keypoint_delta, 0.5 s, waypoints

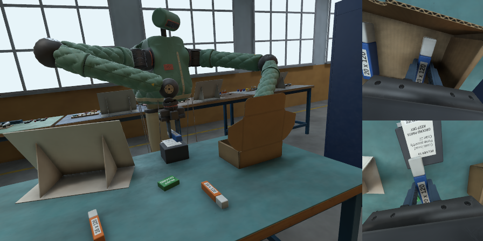R -57 253 842, 0 100 0, 93 0 36, 25. L 348 380 878, 0 100 0, 93 0 36, 25. Base. Camera 1203, -2 22 97, 100 10 0

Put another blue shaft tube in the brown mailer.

R500499500524500510476500491 L499503500511501504491501496 B500500500
